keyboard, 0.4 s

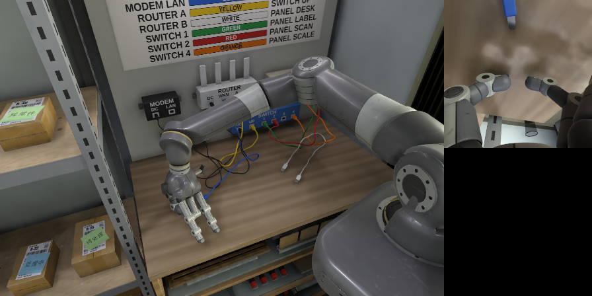R -153 699 587, -4 99 -16, 68 -9 -73, 21, tips 0 -23 158, 30 123 158, 0 21 160, -30 125 157. Base. Camera 711, -2 59 81, 100 4 0

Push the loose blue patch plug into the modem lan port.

> d10 r42 w12 q1
